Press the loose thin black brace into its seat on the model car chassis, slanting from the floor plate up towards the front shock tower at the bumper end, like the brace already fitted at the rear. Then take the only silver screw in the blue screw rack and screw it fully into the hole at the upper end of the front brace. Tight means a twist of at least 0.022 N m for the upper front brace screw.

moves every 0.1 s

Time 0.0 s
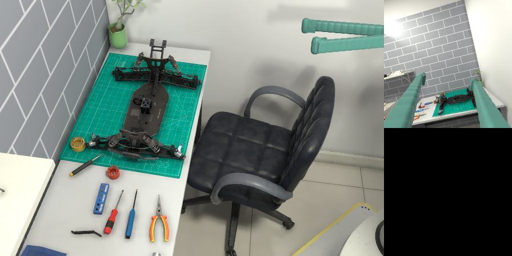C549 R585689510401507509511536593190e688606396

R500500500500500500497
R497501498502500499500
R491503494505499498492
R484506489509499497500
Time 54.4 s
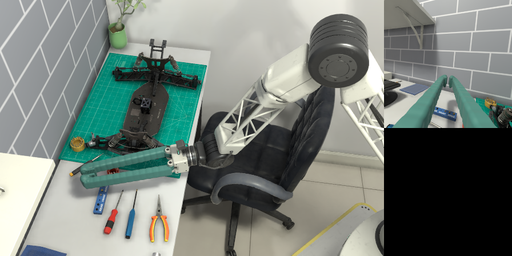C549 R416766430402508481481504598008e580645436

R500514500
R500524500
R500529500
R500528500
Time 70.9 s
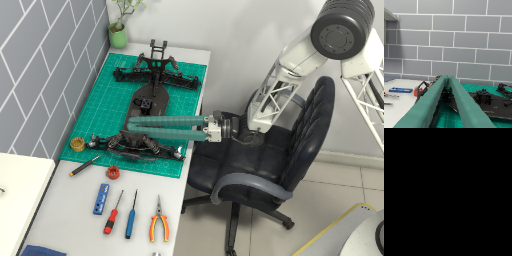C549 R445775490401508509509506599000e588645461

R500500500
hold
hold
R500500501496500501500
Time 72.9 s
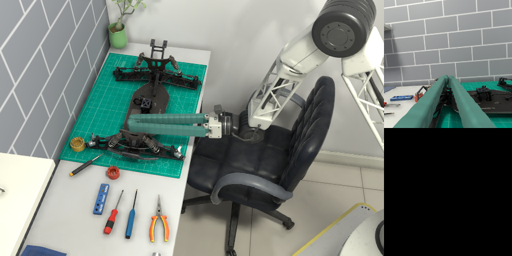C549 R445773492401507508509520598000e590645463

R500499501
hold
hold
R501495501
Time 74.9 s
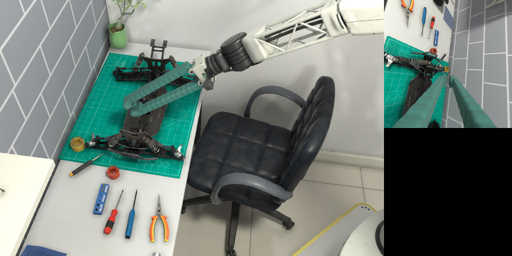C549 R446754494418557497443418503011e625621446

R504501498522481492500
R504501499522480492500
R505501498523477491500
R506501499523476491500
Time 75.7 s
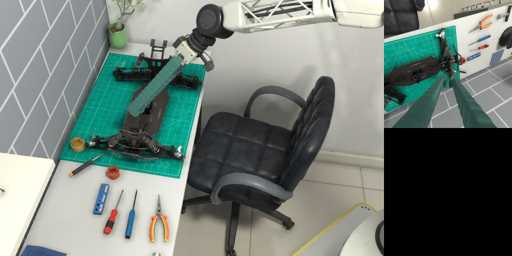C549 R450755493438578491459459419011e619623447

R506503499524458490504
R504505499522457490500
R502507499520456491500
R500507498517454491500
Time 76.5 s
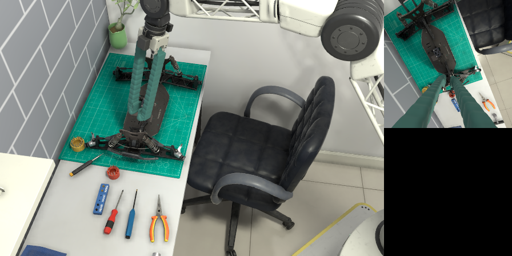C549 R453760492481597485581507442017e590642455

R501506498504457494500
R501507499502465495500
R500507498501476497500
R500511497500488498500
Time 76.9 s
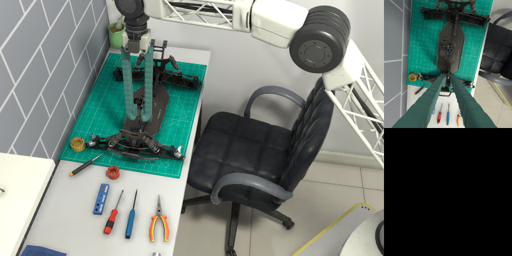C549 R453762492496599484599502490017e576654458

R500511497500496499500
R500506499500499500500
hold
hold
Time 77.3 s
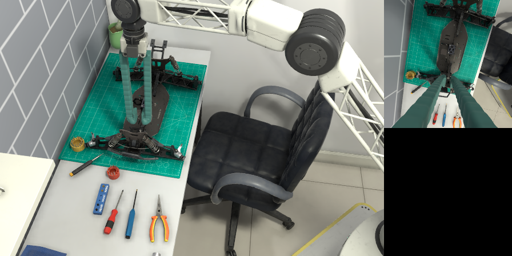C549 R453765491498599484600501494017e574656458

R500500500
R500501500500500500483
R500504500
R500508500500501500500
R500511499
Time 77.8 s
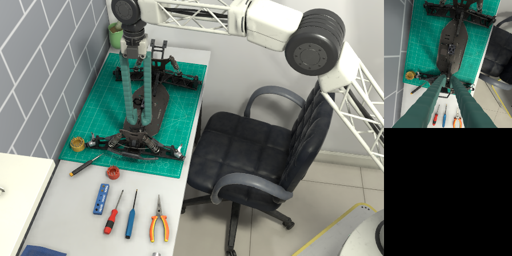C549 R453767491498599484600501494013e574656458

R500511499
R500510498
R500510498
R500510498
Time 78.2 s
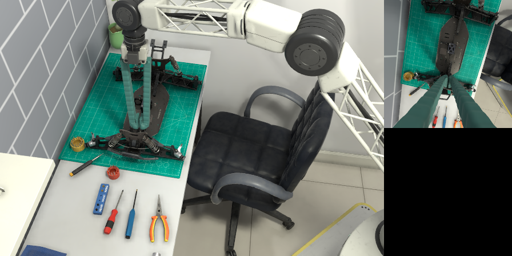C549 R453772490498599484600501493000e574656458

R500509499
R500507499
R500505499
hold
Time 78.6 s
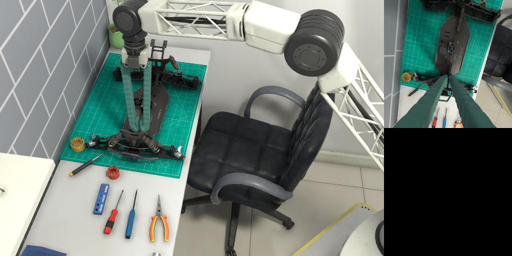C549 R453775490498599484600501493000e573656458

hold
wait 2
R500501500
R500502500
hold
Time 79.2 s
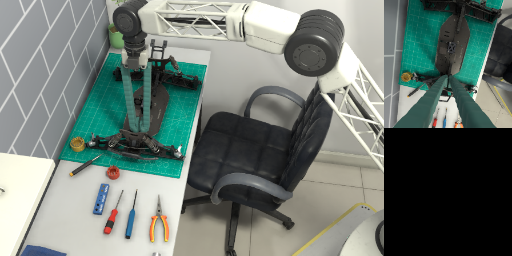C549 R453776489497599484600501493000e573656458

R501501500
R501501500
R500501500
R500501500
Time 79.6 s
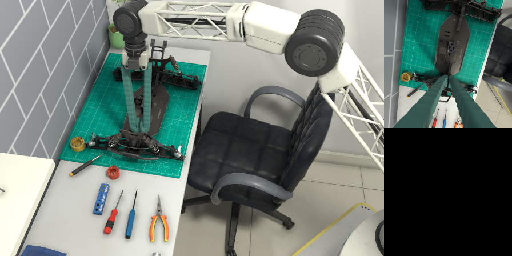C549 R453776489497599484600501493000e574656458

R500501500
R500501500
R500501500
R500502500
hold
R500500500
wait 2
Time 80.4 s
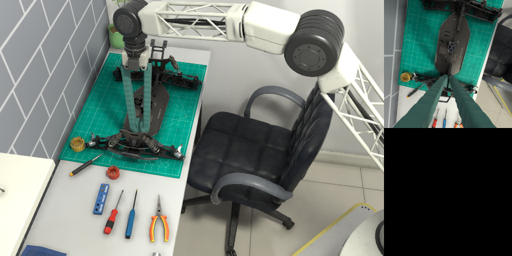C549 R453777489497599484600501493000e573656458

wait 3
R500501500
R500502500500503500500
R500502500499517497500
R500502500499532495500
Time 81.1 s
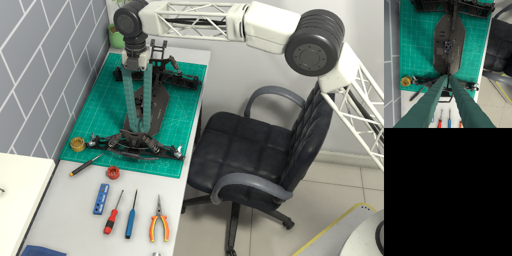C549 R453777489497599484597499477000e574656458

R500502500499539493500
R500502500499541493500
R500502500499541493500
R500502500499541494500
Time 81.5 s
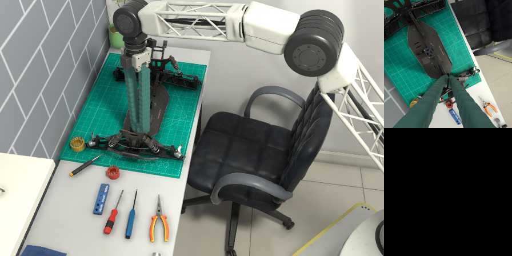C549 R453777489498599484567490426000e573656458

R500502500499542493500
R500502500499542493500
R499502500499541493500
R499502500499541494500
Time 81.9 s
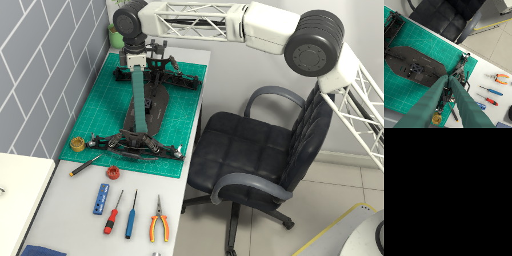C549 R453777489498599484511485402000e573656458

R500502500499542494500
R500502500498542493500
R500502500498541493500
R500502500499541493500
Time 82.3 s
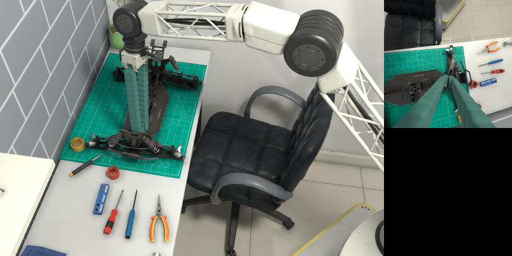C549 R452777489498599484452485414000e573656458

R501502500499541493500
R500502500499541493500
R500502500499542494500
R500502500499542494500
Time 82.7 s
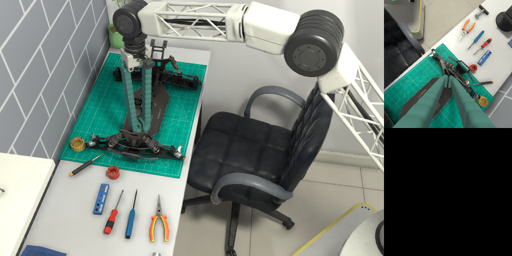C549 R453777489497599484410491457000e573656458

R500502500498541494500
R500502500498541493500
R500502500499541493500
R500501500499541493500
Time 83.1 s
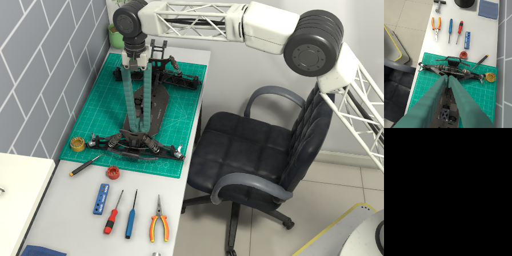C549 R453777489498599484400499509000e573656458

R500501500499542493500
R500501500499542494500
R500501500499541494500
R500501500499541493500
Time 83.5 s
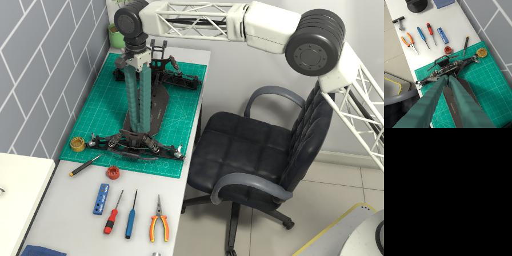C549 R453777489497599484429509570000e574656458

R500501500499541493500
R500501500499541493500
R500501500499541494500
R499501500499541494500
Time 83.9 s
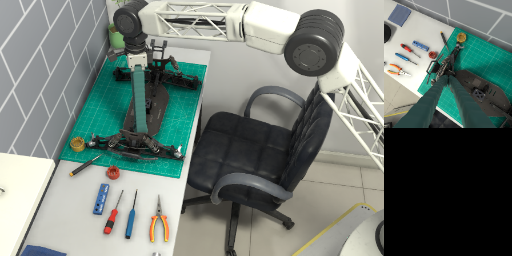C549 R453777489498599484475515596000e573656458

R499501500499540494500
R499501500499527495500
R500501500500511498500
hold
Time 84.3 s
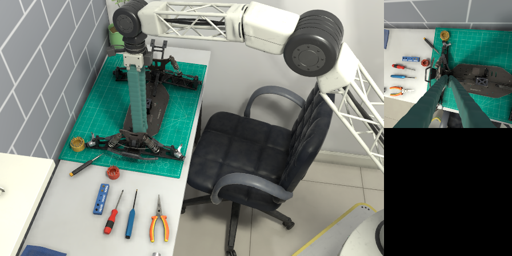C549 R453777489497599484515516597000e573656458

hold
R500499500
R500498500500497500500
R500497500500483502500
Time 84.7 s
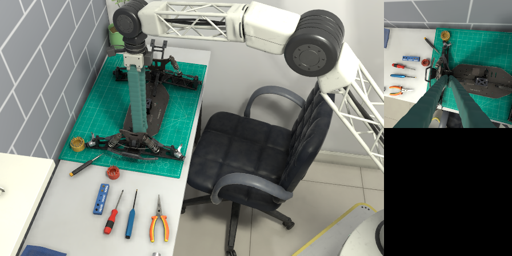C549 R453776489498599484511516598000e573656458

R500498500501468505500
R500500501501461507500
R501499500501460507500
R501500500501460506500
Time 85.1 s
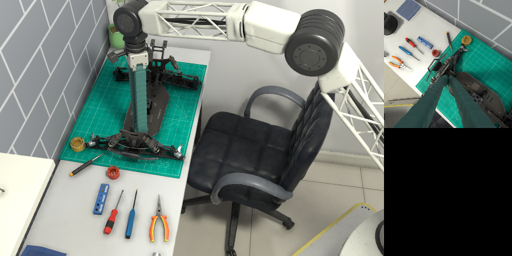C549 R453776489497599484455513588000e574656458

R500499500501460506500
R500500500501459506500
R500500500501459507500
R500500500501460507500
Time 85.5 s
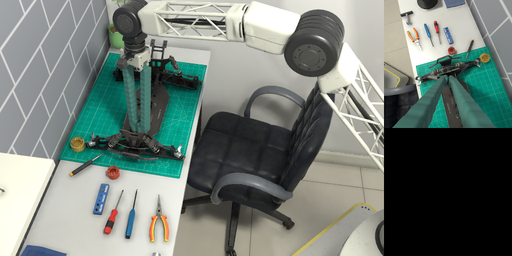C549 R453776489497599484412505547000e573656458

R500500501501460506500
R500500500501459506500
R500500500501459506500
R501499500501460507500
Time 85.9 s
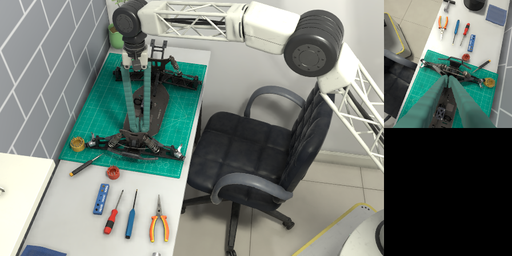C549 R452776489498599484401496489000e573656458

R501500500501460507500
R501499500501460506500
R500500500501460506500
R500500500501459506500
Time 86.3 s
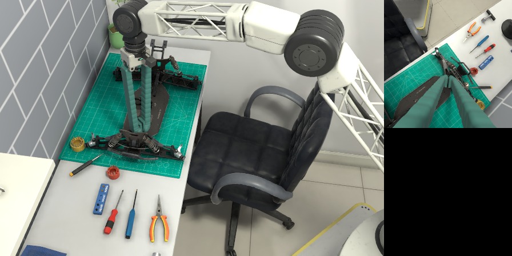C549 R453776489498599484420488441000e573656458

R500499500501459507500
R500500500501460507500
R500500500501460506500
R500500500501460506500
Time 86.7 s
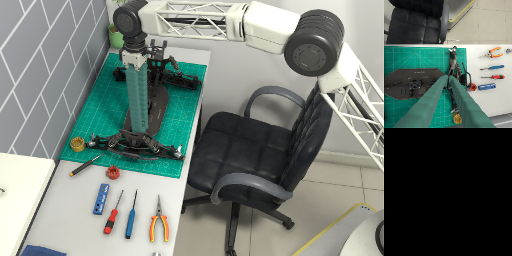C549 R452776489498599484477484404000e573656458

R500500500501460507500
R501499500501459507500
R500500500501459507500
R500500500501460506500
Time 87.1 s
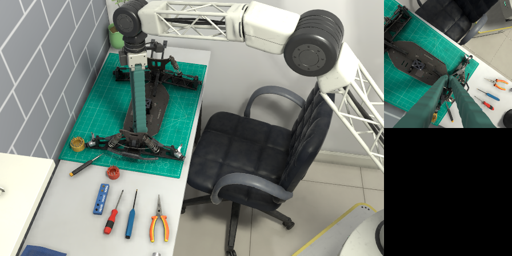C549 R452776489497599484530485406000e573656458

R501499500501460506500
R500500500502460507500
R500500500501460507500
R501499500501459507500
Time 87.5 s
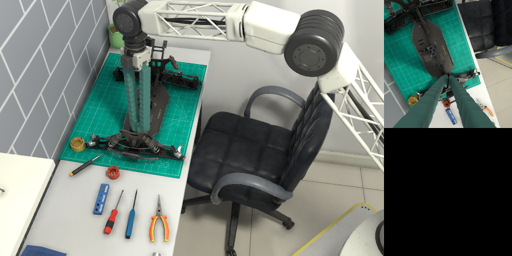C549 R452776489498599484583493445000e573656458

R500501501501459507500
R500499500501460507500
R500500500501460506500
R500499500501460507500
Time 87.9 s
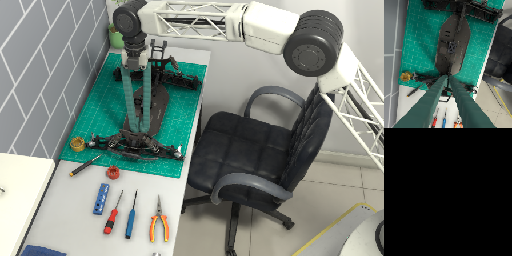C549 R452776489498599484600503502000e573656458

R500500500501460507500
R501499500501460507500
R500500500501459507500
R501499500501459507500
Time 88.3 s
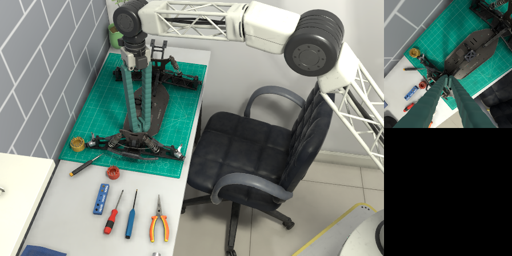C549 R453776489497599484581512558000e573656458

R500501500501465506500
R500503500501480503500
R500504500500498500500
R500502500500519497500
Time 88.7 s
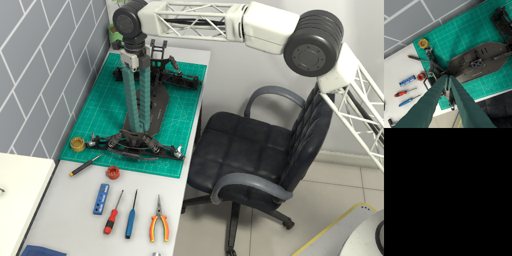C549 R453777489498599484567514573000e573656458

R500502500499534495500
R500502500499541494500
R500502500499542493500
R500502500499542493500
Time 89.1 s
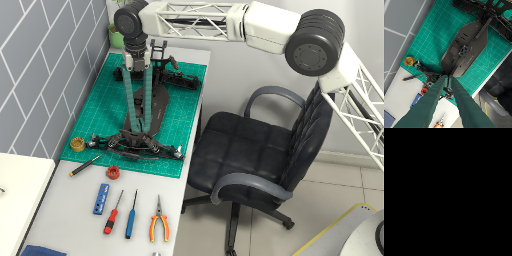C549 R453777489497599484597506524000e574656458

R500502500499541493500
R500502500499541493500
R500502500499542493500
R500502500499542493500
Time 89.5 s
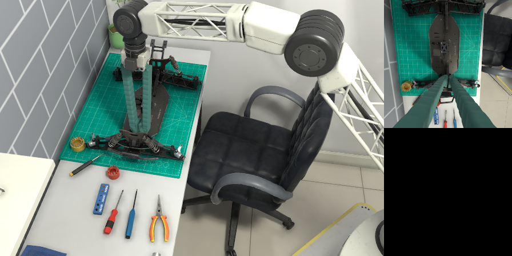C549 R453777489498599484596498472000e573656458

R500502500498542493500
R500502500498541493500
R500502500499541493500
R499502500500542493500
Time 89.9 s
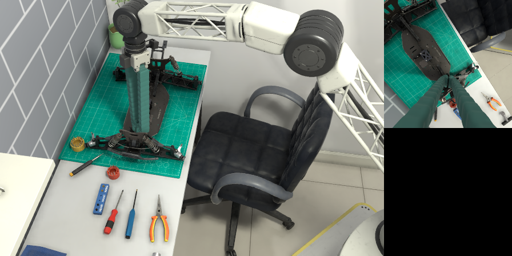C549 R453777489498599484557488418000e573656458

R499502500499542493500
R499502500499542494500
R500502500499541494500
R500502500499541494500
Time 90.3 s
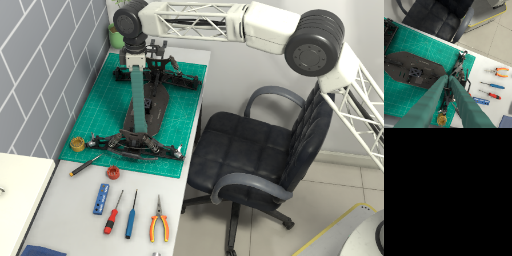C549 R453777489497599484500484401000e573656458

R500502500499542493500
R500502500499542493500
R499502500499542493500
R499502500499542494500
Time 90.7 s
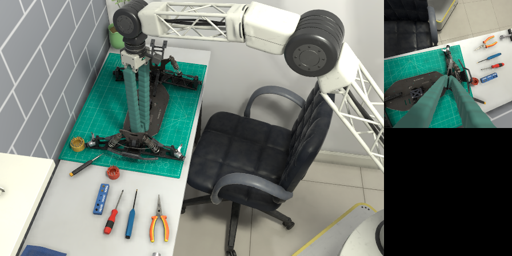C549 R453777489498599484448485416000e573656458

R500502500499541494500
R500502500498541493500
R500502500498542493500
R500502500499542493500
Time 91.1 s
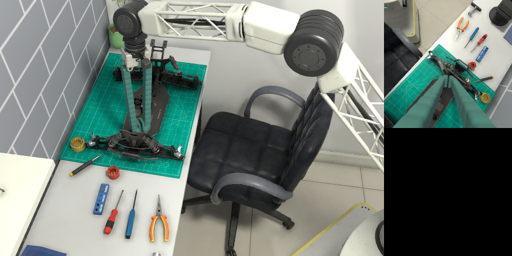C549 R453777489497599484406492467000e573656458

R500502500499541493500
R500502500499541493500
R500502500499542494500
R500502500499542494500
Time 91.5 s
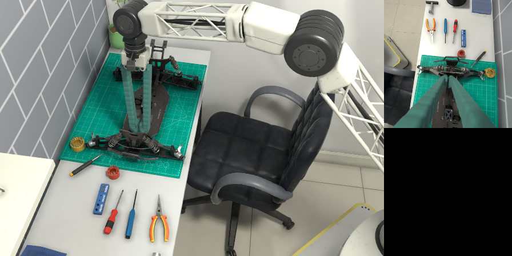C549 R453777489497599484404501526000e573656458

R500501500499542493500
R500501500499541493500
R500502500499541493500
R500501500499542494500
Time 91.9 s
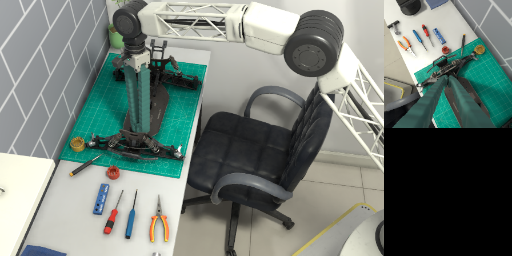C549 R453777489498599484436511576000e573656458

R500501500499542494500
R500501500499541494500
R500501500499541493500
R500502500498541493500
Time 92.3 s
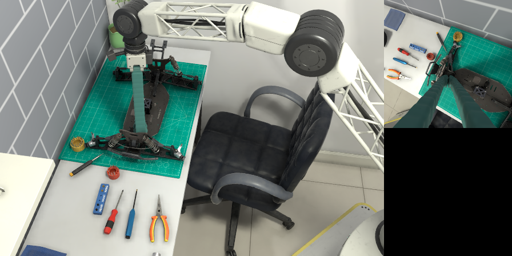C549 R453777489498599484492516598000e573656458

R500502500499534495500
R500502501500518498500
R500502501500506499500
R500502500
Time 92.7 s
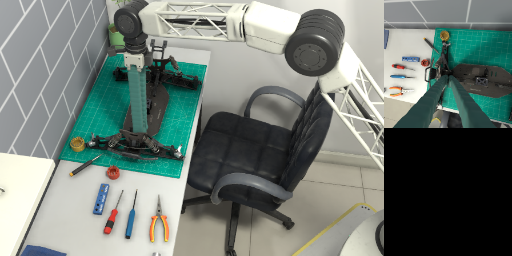C549 R453777489497599484515516597000e574656458

hold
R500501500
R500499500
R500497500501495501500
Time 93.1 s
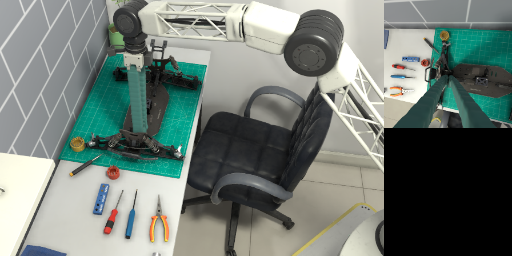C549 R453777489498599484515516598000e573656458

R500497500501480503500
R500498500501466506500
R500501501501460506500
R500499500501460507500
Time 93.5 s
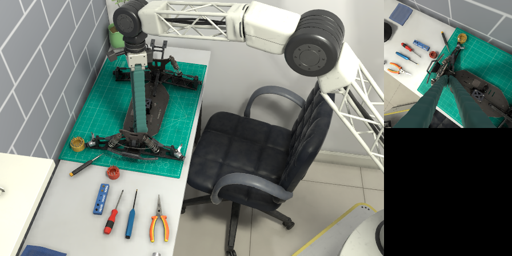C549 R453776490498599484466514593000e573656458

R500500500501460507500
R501499500501460506500
R500500500501459506500
R500501500501459506500
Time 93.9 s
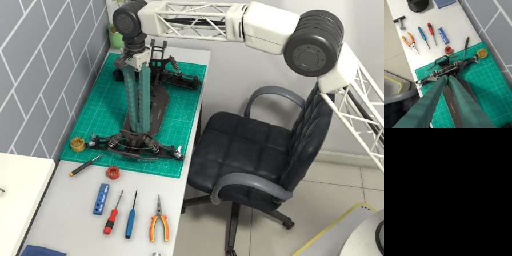C549 R453776489498599484418507557000e573656458

R500499500501460507500
R500500500501460507500
R501499500501460507500
R500500500501459506500
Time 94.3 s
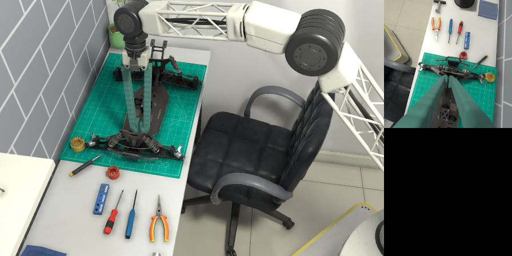C549 R453776489497599484400498509000e574656458

R500500500501459506500
R500500500501460506500
R501499500501460507500
R500500500501460507500
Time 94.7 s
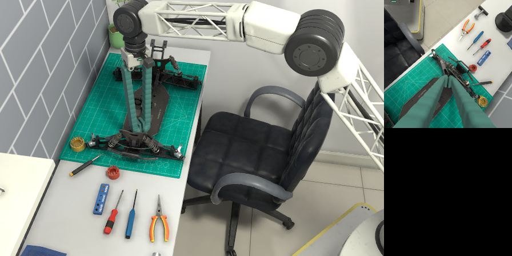C549 R453776489497599484418489444000e574656458

R500500501501460506500
R500500500501459506500
R500500500501459507500
R501499500501460507500
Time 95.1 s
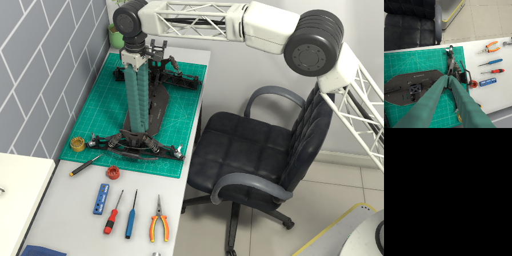C549 R453776489497599484465484408000e573656458

R501499500501460507500
R500500500502460506500
R500500500502460506500
R500500500501459507500
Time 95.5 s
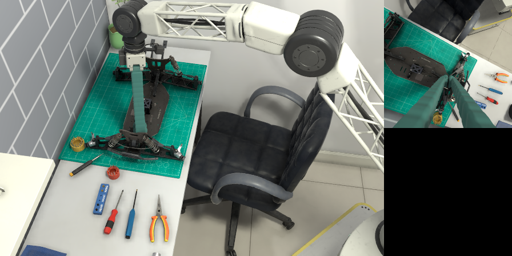C549 R453777489498599484525485404000e573656458

R500499501501459507500
R500500500501460507500
R500500499501460506500
R501500500501460506500
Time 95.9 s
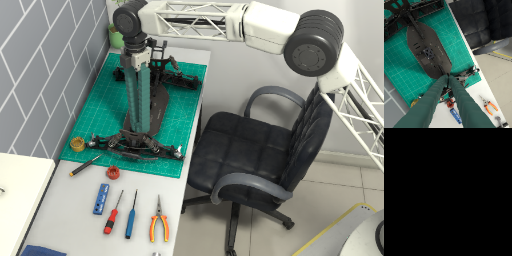C549 R452776489498599484576491435000e573656458

R500500500501460507500
R501499500501459507500
R500499500501459507500
R500500500501460507500
